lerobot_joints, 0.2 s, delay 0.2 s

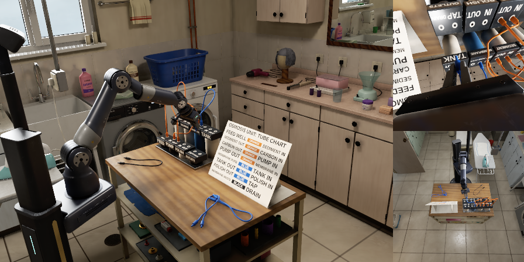R joints 24 44 69 20 35 -27, 675 -223 229, 58 -4 -81, 17 98 7, 12. Torso joints 531. Base. Camera -859 -1200 935, 78 50 -37, 51 -86 -6
{"j1.pos": 23.9, "j2.pos": 44.3, "j3.pos": 68.7, "j4.pos": 20.5, "j5.pos": 34.8, "j6.pos": -26.5, "grip.pos": 11, "t1.pos": 531.2, "forward.pos": 0.0, "left.pos": 0.0, "turn_left.pos": 0.0}

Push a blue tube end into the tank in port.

{"j1.pos": 25.4, "j2.pos": 58.1, "j3.pos": 48.0, "j4.pos": 36.8, "j5.pos": 39.3, "j6.pos": -53.0, "grip.pos": 0, "t1.pos": 531.2, "forward.pos": 0.0, "left.pos": 0.0, "turn_left.pos": 0.0}
